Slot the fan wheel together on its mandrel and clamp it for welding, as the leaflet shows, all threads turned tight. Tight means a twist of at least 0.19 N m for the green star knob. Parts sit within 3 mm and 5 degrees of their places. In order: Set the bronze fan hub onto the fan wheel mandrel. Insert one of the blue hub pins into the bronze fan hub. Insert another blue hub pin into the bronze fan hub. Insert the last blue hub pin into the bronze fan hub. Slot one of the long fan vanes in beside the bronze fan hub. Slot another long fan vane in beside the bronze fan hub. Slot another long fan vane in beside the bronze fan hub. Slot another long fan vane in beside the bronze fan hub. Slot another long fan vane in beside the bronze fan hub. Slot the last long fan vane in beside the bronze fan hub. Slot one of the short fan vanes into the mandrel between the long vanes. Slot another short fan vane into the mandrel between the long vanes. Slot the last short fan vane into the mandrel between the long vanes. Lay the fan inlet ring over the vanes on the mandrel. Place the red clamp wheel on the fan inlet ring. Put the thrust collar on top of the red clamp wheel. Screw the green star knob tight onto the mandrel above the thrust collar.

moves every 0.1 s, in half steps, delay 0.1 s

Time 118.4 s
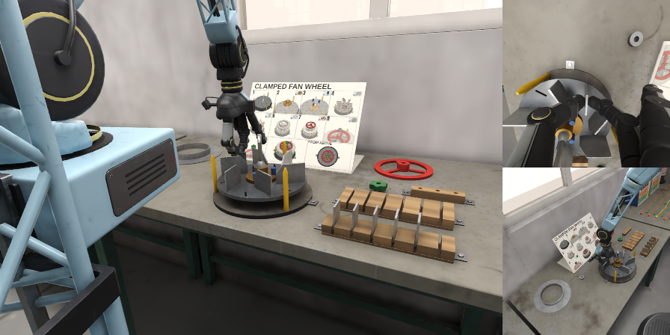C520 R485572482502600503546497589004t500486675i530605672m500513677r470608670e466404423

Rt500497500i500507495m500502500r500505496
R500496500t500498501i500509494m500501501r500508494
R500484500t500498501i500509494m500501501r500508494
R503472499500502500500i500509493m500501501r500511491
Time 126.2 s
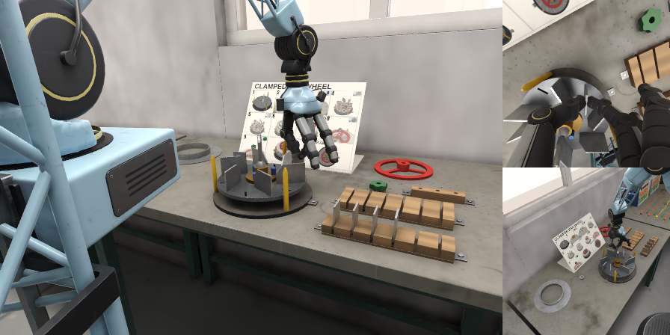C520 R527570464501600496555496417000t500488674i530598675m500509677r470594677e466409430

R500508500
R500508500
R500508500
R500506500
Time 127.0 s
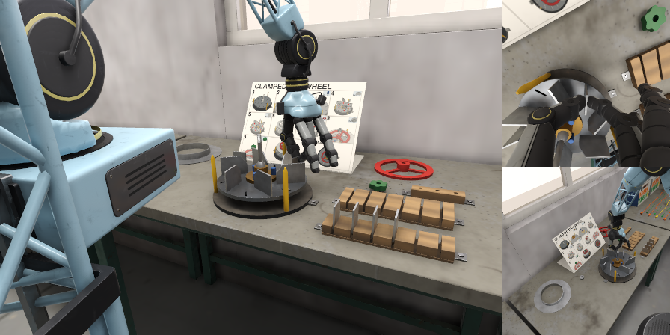C520 R528572464501600496555496417000t500487675i530598675m500511678r470594677e467410431

Rt500505498m500492497
Rt500499500m500500501
Rm500501500
Rt500499500
Rt500499500m500500499
Rt500497500m500502499
Rt500496499m500503499
hold
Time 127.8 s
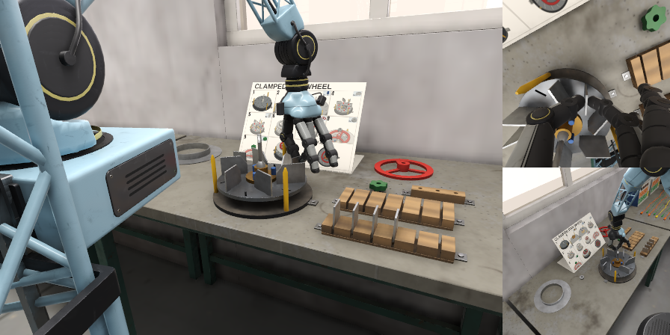C520 R527572464501600496555496417004t500485675i530598675m500512677r470594677e467411431

Rt500498500i500509495m500503500r500510495
R500498500t500498501i500515491m500502501r500517491
R500486500i500516490m500502501r500517491
R501472498i500514490m500502501r500516489
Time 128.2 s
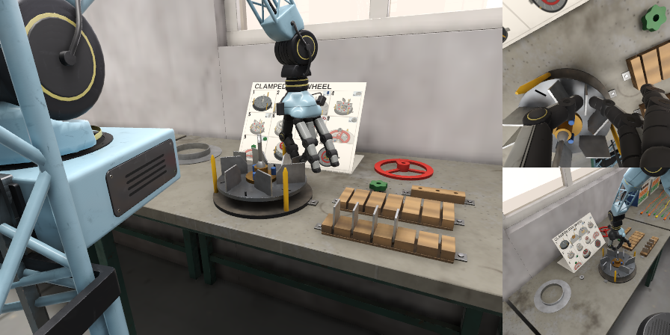C520 R527572464501600496555496417010t500482675i530608670m500515677r470606671e466410430

R505464487t500499501i500512491r500512491
R515464471500498500500i500510492r500509493
R532472442500492500500i500507494r500509493
R548480415500486500500
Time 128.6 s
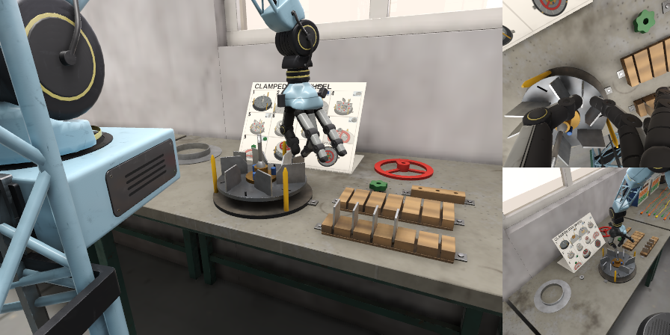C520 R529565460501600497556496417012t500481676i530622659m500516678r470621661e466405425

R558492395502480501500
R562504388502476501500i500503498
R561514385500476500500
R561520390500478500500i500502498
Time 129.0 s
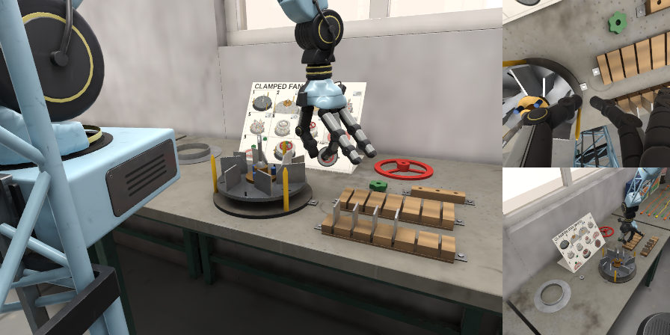C520 R541565439501600498568497426013t500481676i530623658m500517678r470623658e479402413

R557522392502480501500
R559522393502480501500
R556522394500478500500
R555522396500478500500
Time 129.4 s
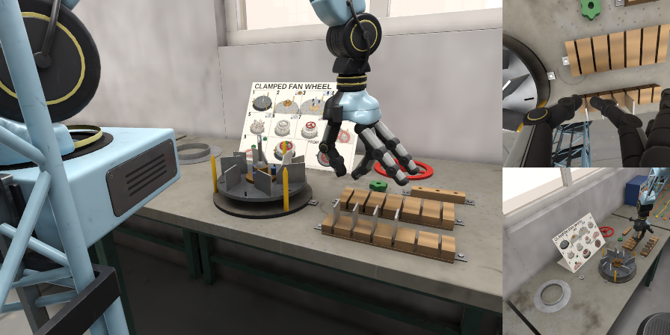C520 R553569417501600499578499437013t500481676i530625657m500517678r470623658e493402401

R553522399500480500500
R552522405502482501500
R540524429502486501500
R524528456500492500500
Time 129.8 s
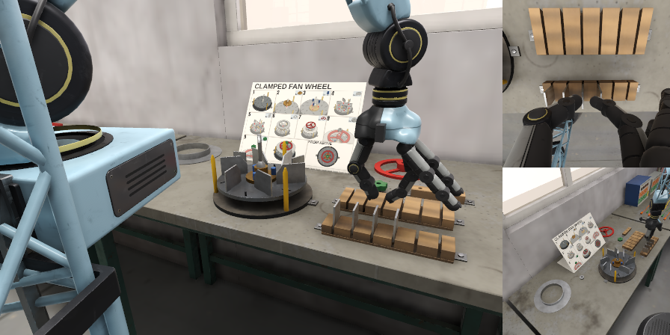C520 R564574397500600500586500449013t500481676i530625657m500517678r470623658e506405389

R511530481
R501532494
R500524500
hold
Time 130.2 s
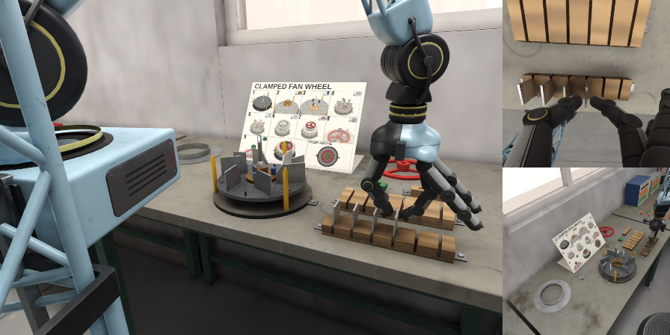C520 R566580393500600500587500451013t500481676i530625657m500517678r470623658e511409388

hold
hold
hold
R500500500t500503500m500497500
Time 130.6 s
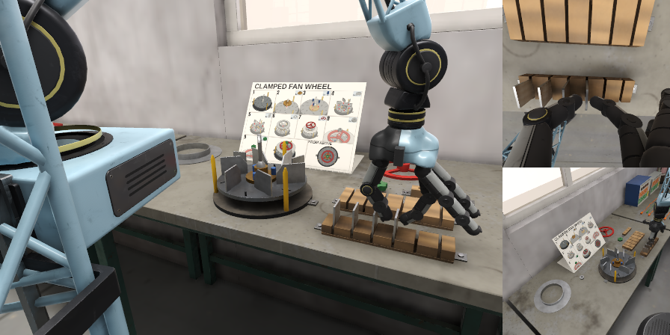C520 R566581393500600500587500451013t500481676i530625657m500517678r470623658e511409389

Rt500505500m500496500
hold
Rt500505500m500496500
Rt500505500m500496500
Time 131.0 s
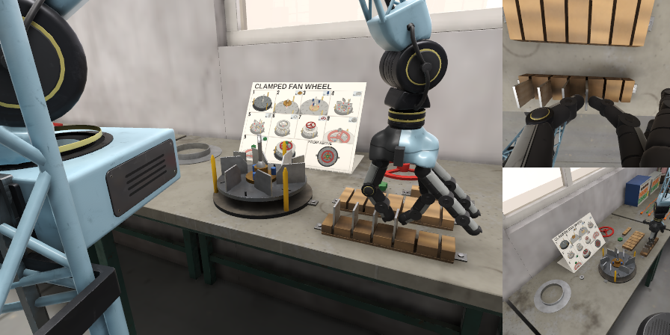C520 R566581393500600500587500451004t500485676i530625657m500513678r470623658e511409389

Rt500505500m500496500
Rt500501500m500499500
Rt500507497i500497503m500488495r500499500
Rt500514493i500493506m500477488r500496503
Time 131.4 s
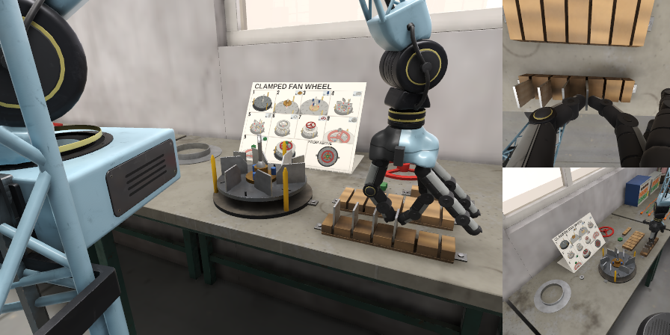C520 R566581393500600500587500451001t500488676i530624657m500512678r470623659e511409389

Rt500519490i500493506m500469483r500492506
R500494500t500519490i500492506m500471484r500493506
R500482500t500519490i500492506m500470484r500495504
R497460501i500492506r500497502
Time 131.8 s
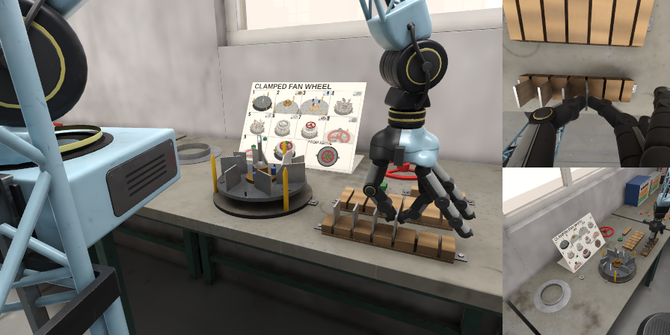C520 R566579393500600500587500451000t500489675i530615665m500510677r470612668e510408388

R495438504500498500500i500492505
R482420515500492500500i500492505r500497502
R463408531500480500500i500492505r500497502
R441410549500462500500i500492505r500497502
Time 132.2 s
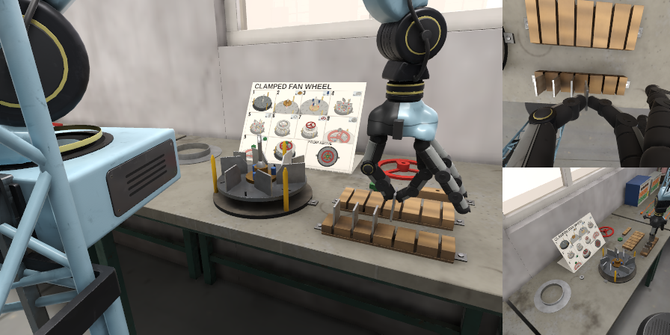C520 R562564396501600501590500457000t500489675i530606671m500510677r470608670e498399387

R422422561498442499500i500492504r500498501
R409442567497426501500
R401456572499412502500
R399468572500404500500i500496501r500497501
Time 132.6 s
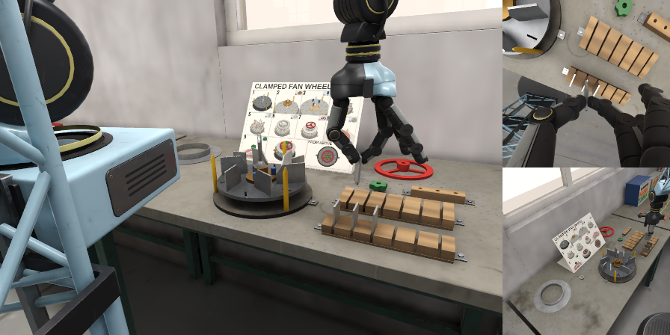C520 R545551410501600500600499505000t500489675i530598675m500510677r470606671e481388383

R399474572500402500500
R398480574500400500500i500497501r500496502
R399484575500400500500r500494503
R398486574502400501500
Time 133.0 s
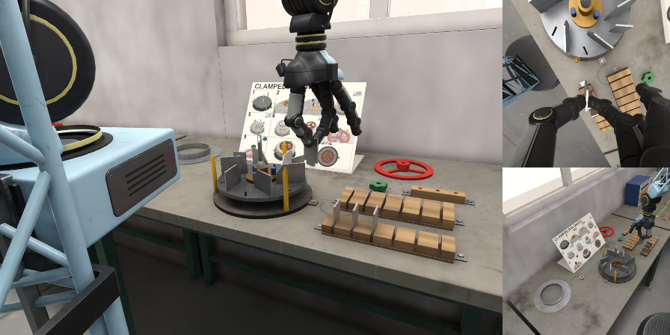C520 R524547424502600501573498569000t500489675i530595676m500510677r470602673e470384380

R397486576502400501500
R395490575501402503500r500496501
R396492577501402503500
R396502577502404501500
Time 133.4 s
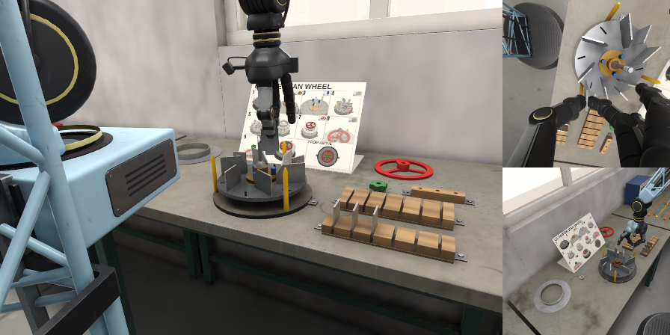C520 R503544440500600502510498599000t500489675i530594676m500510677r470596676e465382380

R395514575502408501500
R401534569501420503500
R411558563501436503500
R430578551501456503500
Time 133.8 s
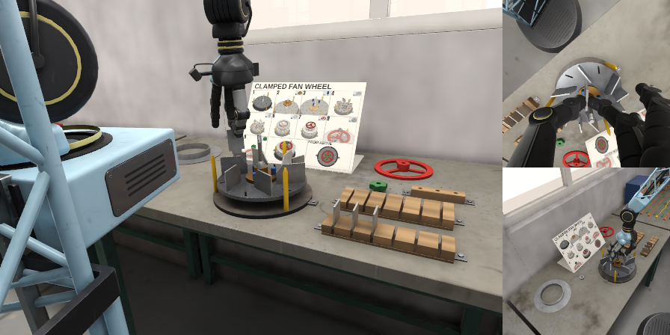C520 R483550454499600502454498589000t500489675i530594676m500510677r470595676e466385389

R452592534502478501500
R475582518
R490560506502500501500
R499534502
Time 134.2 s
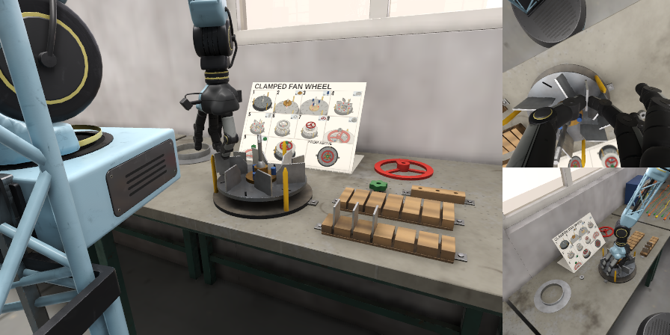C520 R476566459498600502445498584000t500489675i530594676m500510677r470595676e471394405

hold
hold
hold
hold
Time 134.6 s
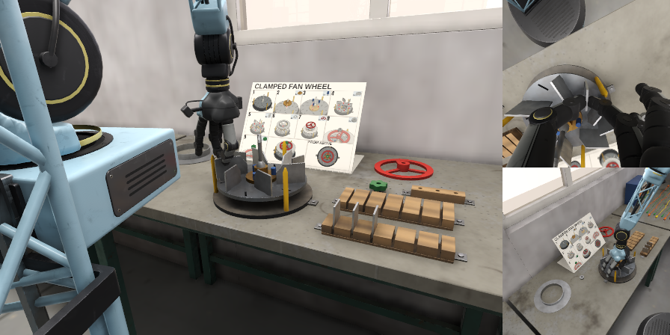C520 R476568458498600502445497584000t500489675i530594676m500510677r470595676e472395406

R500500500
hold
R500502500
R502506501500502500500
R502506501
R500506500
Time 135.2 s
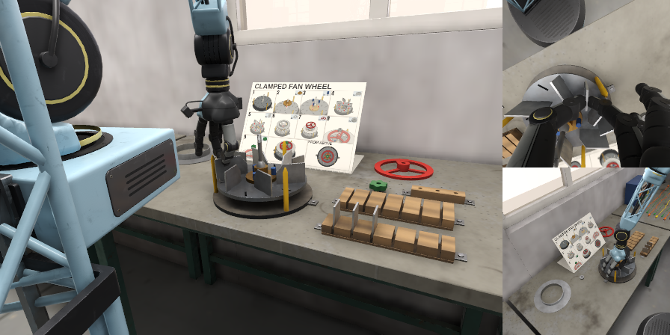C520 R476569459498600502446497584000t500489675i530594676m500510677r470595676e472395407

R500506500
R500506500
R500506500
R500508500
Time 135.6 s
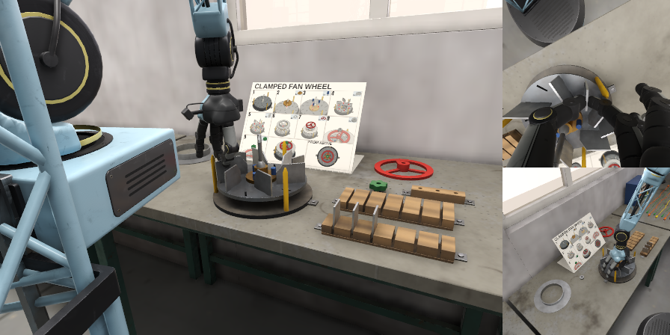C520 R476570459498600502446497584000t500489675i530594676m500510677r470595676e472396408

R500508500
R500508500
R500506500
R501506498
